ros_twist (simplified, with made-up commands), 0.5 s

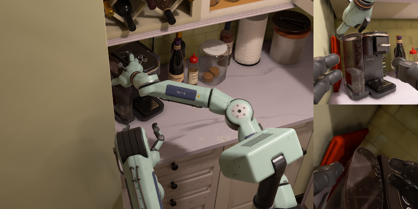R 942 57 305, 94 15 -30, 29 -83 48, 77, tips 0 -50 176, 15 48 178, -15 51 178. L 657 61 191, 94 -25 24, -26 -97 0, 88, tips 0 56 176, 15 -54 178, -15 -54 178. Camera -493 481 1493, 67 -28 -69, -39 -92 0

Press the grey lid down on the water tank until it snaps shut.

right_twist: {linear: {x: 0.001, y: -0.002, z: 0.040}, angular: {x: 0.01, y: 0.01, z: 0.00}}
right_gripper: {position: 0.077}
right_thumb: {thumb_x: 0.000, thumb_y: 0.000, thumb_z: 0.000}
right_index: {index_x: 0.000, index_y: 0.000, index_z: 0.000}
right_middle: {middle_x: 0.000, middle_y: -0.002, middle_z: 0.000}
left_twist: {linear: {x: 0.000, y: 0.000, z: 0.000}, angular: {x: 0.00, y: 0.00, z: 0.00}}
left_gripper: {position: 0.088}
left_thumb: {thumb_x: 0.000, thumb_y: 0.000, thumb_z: 0.000}
left_index: {index_x: 0.000, index_y: 0.000, index_z: 0.000}
left_middle: {middle_x: 0.000, middle_y: 0.000, middle_z: 0.000}
